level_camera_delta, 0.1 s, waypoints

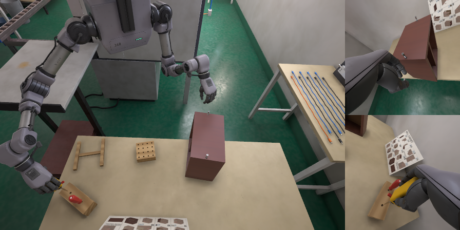R -514 828 244, -1 100 1, 79 1 -61, 34, tips 15 23 124, 23 72 125, 5 73 126, -13 72 122, -32 66 109. L 214 766 709, -2 100 0, -51 -1 86, 16, tips 15 -31 124, 22 -62 125, 5 -62 125, -12 -63 122, -32 -64 110. Base. Camera 1855, 3 79 61, 100 -3 0

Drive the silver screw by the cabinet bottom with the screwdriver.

R501501500500500500485t508555468i497466486m500480493r501490498l500500500 L501499500500500500501t500500500i500500501m500500500r500500500l500500500 B507552488
